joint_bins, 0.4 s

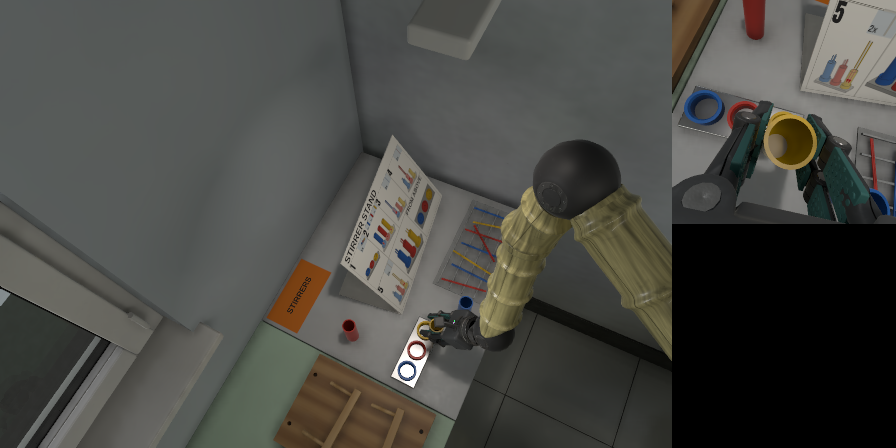R joints 117 25 2 123 -2 39 -24, 650 -333 111, 57 0 -82, 0 -100 0, 34. Torso joints 803. Base. Camera 528 32 1467, 33 -34 -88, -86 -49 -13

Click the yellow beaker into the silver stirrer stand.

124 128 129 115 126 118 129 57 128 128 128 128
